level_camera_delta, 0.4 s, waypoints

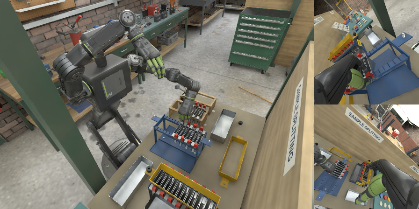R -38 400 680, 0 100 0, 77 0 -64, 96, tips 15 -12 123, 21 106 124, 4 106 125, -13 107 122, -28 104 102. L 127 813 762, 3 100 -3, 54 1 84, 3, tips 16 -33 124, 17 -57 125, 7 -45 63, -10 -43 56, -22 -42 51. Base. Camera 1024, -3 67 75, 100 5 0

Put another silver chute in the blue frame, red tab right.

R500500500500500500500t500500500 L500505500500500500497t501490497i501509497m500500500r500500500l500500500 B500500500
